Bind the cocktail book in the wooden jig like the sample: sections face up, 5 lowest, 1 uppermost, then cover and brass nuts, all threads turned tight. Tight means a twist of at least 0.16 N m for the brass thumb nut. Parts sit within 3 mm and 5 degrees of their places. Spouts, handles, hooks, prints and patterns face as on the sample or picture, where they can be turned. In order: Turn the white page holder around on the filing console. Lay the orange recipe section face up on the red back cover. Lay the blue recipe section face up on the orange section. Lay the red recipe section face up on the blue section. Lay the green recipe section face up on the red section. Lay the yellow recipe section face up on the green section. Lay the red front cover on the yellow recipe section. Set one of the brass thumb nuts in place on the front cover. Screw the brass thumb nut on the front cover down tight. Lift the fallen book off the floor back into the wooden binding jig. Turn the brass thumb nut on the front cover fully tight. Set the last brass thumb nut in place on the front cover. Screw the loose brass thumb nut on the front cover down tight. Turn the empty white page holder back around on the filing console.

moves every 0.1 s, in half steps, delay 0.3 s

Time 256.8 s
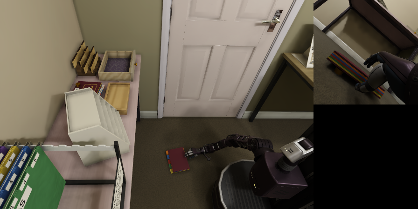C545 R575854449427567486434426488055t513505604i520573605m505573605r492534556l482533550e655787446

R491504493e427520439
Re460508468
R502500502500500500500
R500500500e500502500
Re502502502
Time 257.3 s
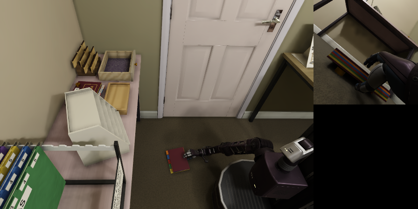C545 R571856448421559485442419489055t513505604i520573605m505573605r492534556l482533550e639794432

hold
hold
hold
hold
hold
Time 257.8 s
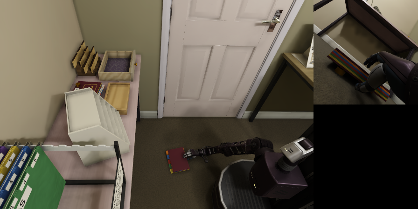C545 R571857448421559485442419489055t513505604i520573605m505573605r492534556l482533550e638794431

Re490500491
R498500500500502500500
R498500498
R500500498e516498512
Re514498510
Re500500498
R500500498
hold
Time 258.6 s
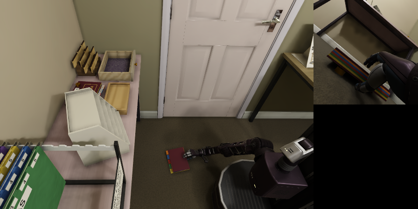C545 R571857448420559486442419490055t513505604i520573605m505573605r492534556l482533550e637794430

hold
Re510498509
R502500500e505500503
R502500498e495502495
R499500494500498500500e488502488
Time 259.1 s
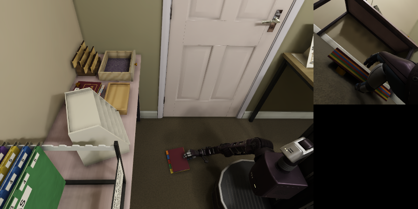C545 R571857447420559486442419490055t513505604i520573605m505573605r492534556l482533550e637794430

R499500496e494502491
R502500500500500500500e499502496
Re502500498
hold
hold
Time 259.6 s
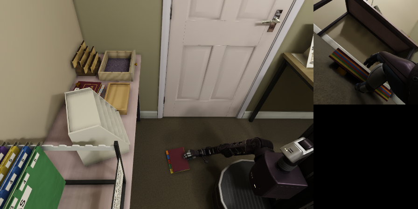C545 R571857447421559485442419489055t513505604i520573605m505573605r492534556l482533550e636794429

hold
hold
R502500502500500498500e490508477
R501496504e491512469
R494490503502500502500e494510475
Re501504492
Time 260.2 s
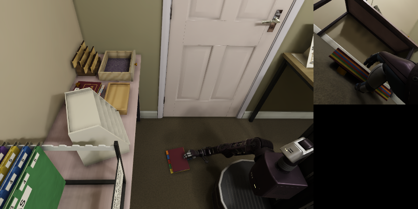C545 R571857447421559485442419490055t513505604i520573605m505573605r492534556l482533550e636795429

hold
R500498500500500500500
hold
hold
hold
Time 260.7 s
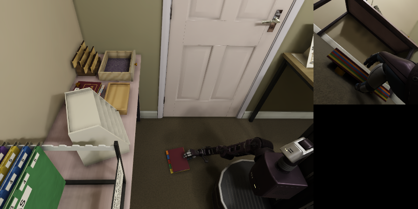C545 R571856448420559486442419489055t513505604i520573605m505573605r492534556l482533550e635796425

R500494500
R500482500e502482502
R500464500e500468498
R500450500e500456498
R500448498e500450500
R502456498e503452506
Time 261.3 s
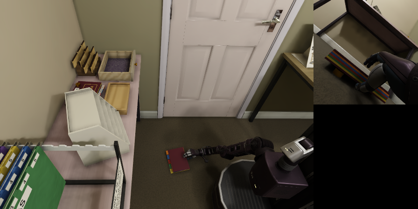C545 R571854448421559486442419490055t513505604i520573605m505573605r492534556l482533550e635795425

R502474498e503470506
hold
hold
hold
hold
